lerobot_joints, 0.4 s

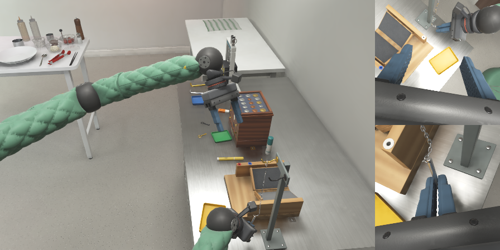R joints 63 8 -65 73 -143 60 29, 1001 188 69, 60 36 -71, 51 -86 -1, 4. L joints 87 48 -62 77 -78 85 -34, 950 347 398, 24 -52 -82, -90 -43 1, 70. Torso joints 698. Camera 707 -415 981, 11 80 -60, 99 -15 -1
{"right_j1.pos": 63.1, "right_j2.pos": 7.8, "right_j3.pos": -64.5, "right_j4.pos": 72.7, "right_j5.pos": -142.7, "right_j6.pos": 59.7, "right_j7.pos": 29.2, "right_grip.pos": 4, "left_j1.pos": 86.8, "left_j2.pos": 48.1, "left_j3.pos": -62.5, "left_j4.pos": 77.1, "left_j5.pos": -77.8, "left_j6.pos": 84.9, "left_j7.pos": -34.4, "left_grip.pos": 63, "t1.pos": 698.4}

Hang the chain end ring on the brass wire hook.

{"right_j1.pos": 62.5, "right_j2.pos": 7.2, "right_j3.pos": -64.8, "right_j4.pos": 70.8, "right_j5.pos": -143.2, "right_j6.pos": 57.9, "right_j7.pos": 29.0, "right_grip.pos": 0, "left_j1.pos": 86.8, "left_j2.pos": 48.1, "left_j3.pos": -62.5, "left_j4.pos": 77.0, "left_j5.pos": -77.8, "left_j6.pos": 84.9, "left_j7.pos": -34.4, "left_grip.pos": 63, "t1.pos": 698.4}
